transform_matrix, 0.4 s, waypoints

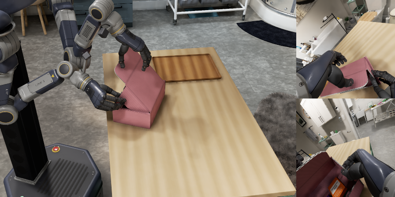R 482 -114 976, 81 39 -43, 43 -90 0, 0, tips 15 36 124, 19 52 125, 4 51 125, -12 49 121, -28 48 109. L 504 -46 1088, -3 0 -100, -98 -17 3, 62, tips 15 -9 124, 21 -86 126, 4 -86 125, -13 -86 121, -28 -88 110. Base. Camera 871 -1087 1783, -23 76 -61, 96 29 1
right matrix: 0.387 0.433 0.814 0.482 0.184 -0.901 0.392 -0.114 0.903 -0.002 -0.429 0.976; gripper: 0.000; thumb: 0.015 0.036 0.124; index: 0.019 0.052 0.125; middle: 0.004 0.051 0.125; ring: -0.012 0.049 0.121; little: -0.028 0.048 0.109
left matrix: 0.171 -0.985 -0.029 0.504 -0.985 -0.170 -0.004 -0.046 -0.001 0.029 -1.000 1.088; gripper: 0.062; thumb: 0.015 -0.009 0.124; index: 0.021 -0.086 0.126; middle: 0.004 -0.086 0.125; ring: -0.013 -0.086 0.121; little: -0.028 -0.088 0.110
base: 0.000 0.000 0.000

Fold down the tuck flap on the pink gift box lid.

right matrix: 0.394 0.446 0.803 0.482 0.190 -0.895 0.404 -0.113 0.899 -0.007 -0.438 0.975; thumb: 0.014 0.052 0.118; index: 0.020 0.038 0.120; middle: 0.004 0.049 0.124; ring: -0.013 0.050 0.120
left matrix: 0.187 -0.979 -0.082 0.487 -0.982 -0.187 -0.006 -0.045 -0.010 0.082 -0.997 1.067; gripper: 0.063; thumb: 0.015 -0.008 0.124
base: 0.000 0.001 -0.001
